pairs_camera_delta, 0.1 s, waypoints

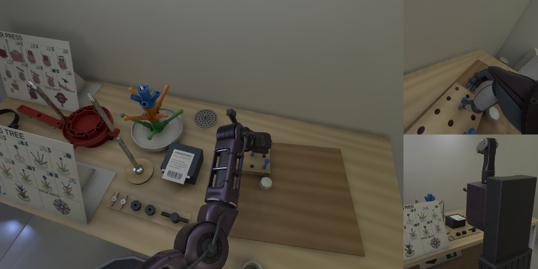R 180 27 734, 4 21 98, 100 -4 -3, 26, tips 12 20 104, 20 59 105, 6 59 105, -8 34 55, -18 33 50. Base. Camera 747, -5 -56 -83

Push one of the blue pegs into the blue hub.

position x=+1 y=+9 z=+13 grip=-1 thumb thumb_x=+0 thumb_y=+0 thumb_z=+0 index index_x=+0 index_y=+0 index_z=+0 middle middle_x=+0 middle_y=+0 middle_z=+0 ring ring_x=+0 ring_y=+0 ring_z=+0 little little_x=+0 little_y=+0 little_z=+0 | base forward=+0 left=+0 turn_left=+0.0
